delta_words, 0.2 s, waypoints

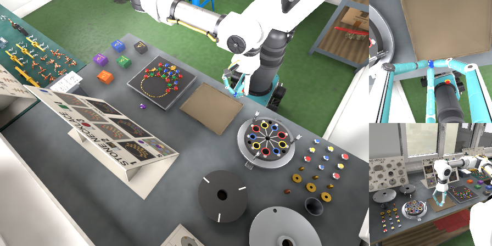R 158 600 435, 0 100 0, -18 0 98, 9, tips 0 -12 200, 11 7 200, -7 5 198. Base. Camera 668, -6 88 46, 100 7 0

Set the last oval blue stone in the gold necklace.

R left 100 away 60 cw 3 close 9t500505498i496493498m501498499 B500500500
